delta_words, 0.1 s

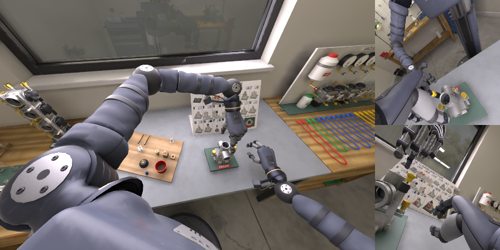R 317 559 331, -16 70 70, 5 -70 71, 23, tips 15 28 124, 24 66 125, 6 66 126, -10 40 66, -21 39 60. L 177 460 322, -1 100 0, -22 0 98, 57, tips 15 1 124, 15 -98 125, 6 -44 75, -10 -40 66, -22 -39 59. Base. Head 32 48. Camera 631, 0 74 67, 100 0 0

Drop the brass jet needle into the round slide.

R right 0t499500500i500501500m499500500r500500500l500500500 L left 11 up 11 away 1 ccw 1 close 14t500489491i500512494m500500500r500500500l500500500 B500500500
